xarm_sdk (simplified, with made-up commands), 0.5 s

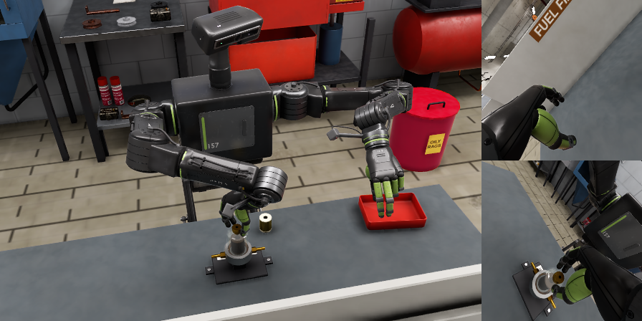R 414 -39 151, 0 0 -100, -89 -47 0, 32, tips 15 24 124, 24 72 125, 7 71 125, -10 40 65, -21 39 59. L 473 312 200, 32 7 -94, -93 23 -30, 72, tips 15 -3 124, 24 -90 126, 6 -90 125, -10 -40 66, -21 -39 60. Base. Camera 1215 -175 967, -79 15 -60, 21 98 -4
right.set_servo_cartesian([413.8, -39.3, 151.1, 179.8, 0.1, -62.3])
right.set_gripper_position(286)
right.move_thumb(15.0, 24.0, 124.4)
right.move_index(24.0, 71.6, 125.1)
right.move_middle(6.7, 71.0, 125.2)
right.move_ring(-10.2, 40.0, 65.4)
right.move_little(-21.3, 38.9, 59.2)
left.set_servo_cartesian([473.4, 311.7, 199.8, -162.4, 7.8, -101.6])
left.set_gripper_position(636)
left.move_thumb(14.9, -3.2, 124.3)
left.move_index(23.7, -90.4, 125.6)
left.move_middle(5.8, -89.8, 125.3)
left.move_ring(-10.1, -40.0, 65.8)
left.move_little(-21.0, -38.8, 59.6)
base.move(0.0, 0.0, 0.0)

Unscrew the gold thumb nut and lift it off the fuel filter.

right.set_servo_cartesian([415.1, -40.2, 152.0, 180.1, 0.1, -121.2])
right.set_gripper_position(301)
right.move_thumb(14.9, 22.3, 124.4)
right.move_index(24.0, 71.5, 125.1)
right.move_middle(6.7, 71.3, 125.2)
right.move_ring(-10.3, 40.0, 65.7)
right.move_little(-20.8, 38.6, 59.5)
left.set_servo_cartesian([473.7, 311.0, 199.9, -162.4, 7.8, -101.6])
left.set_gripper_position(638)
left.move_thumb(15.1, -3.1, 124.3)
left.move_index(23.3, -90.5, 125.5)
left.move_middle(5.8, -89.3, 125.3)
left.move_ring(-10.2, -40.1, 66.2)
left.move_little(-21.1, -38.7, 59.5)
base.move(0.0, -0.1, 0.0)
